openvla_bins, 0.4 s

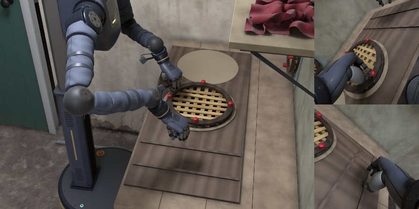R 83 130 1670, 1 77 64, 98 12 -16, 14, tips 15 26 124, 15 67 126, 6 43 74, -10 40 66, -21 39 60. L 61 -66 1966, 1 77 63, -74 -42 52, 0, tips 15 -38 124, 16 -56 125, 6 -44 74, -10 -40 66, -22 -39 59. Base. Camera 1285, -1 -77 -63

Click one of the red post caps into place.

128 128 128 128 128 128 37 128 128 128 128 128 128 128 128 128 128 128 128 128 128 128 127 139 137 128 128 128 1 128 128 128 128 128 128 128 128 128 128 128 128 128 128 128 128 128 128
